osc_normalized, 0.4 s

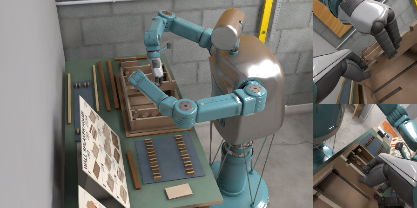R 431 -107 140, 0 -21 -98, 1 98 -21, 3, tips 15 37 124, 21 54 125, 3 55 126. L 525 -114 120, -3 -29 -96, -1 96 -29, 3, tips 15 -39 125, 21 -56 126, 5 -57 125. Base. Camera 732 1405 1197, -15 -78 -61, -98 19 1

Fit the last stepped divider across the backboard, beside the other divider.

[0.005, -0.003, -0.053, 0.000, 0.000, 0.000, 1.00, 0.000, 0.000, 0.000, 0.000, 0.000, 0.000, 0.000, 0.000, 0.000, -0.001, -0.005, -0.055, 0.000, 0.000, 0.000, 1.00, 0.000, 0.000, 0.000, 0.000, 0.000, 0.000, 0.000, 0.000, 0.000, 0.000, 0.000, 0.000]
